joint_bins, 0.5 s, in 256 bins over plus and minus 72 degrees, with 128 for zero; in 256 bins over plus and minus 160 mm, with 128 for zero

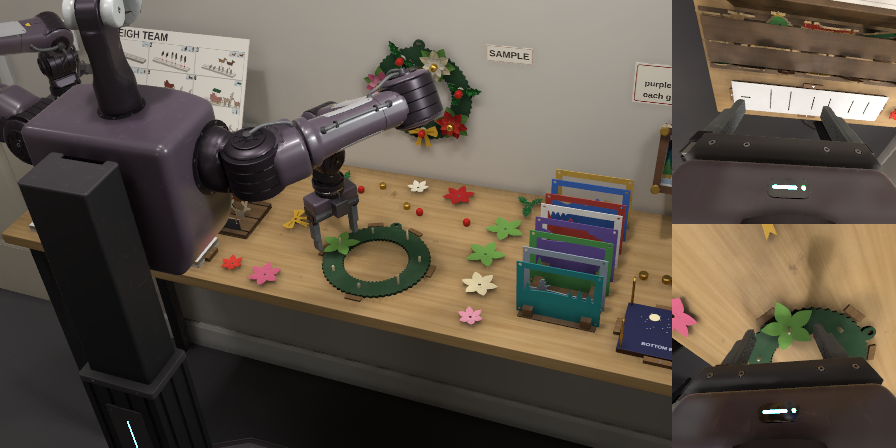R joints 96 42 -123 113 -62 -7 99, 399 -181 41, 0 0 -100, 85 -53 0, 84. L joints -5 115 -3 117 -71 18 120, 373 424 209, 0 0 -100, 0 -100 0, 110. Torso joints 768. Base. Camera -967 -913 1242, 70 38 -60, 39 -91 -11

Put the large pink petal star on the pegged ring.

130 118 132 145 123 124 147 164 129 129 128 128 127 129 128 255 124 128 128 128
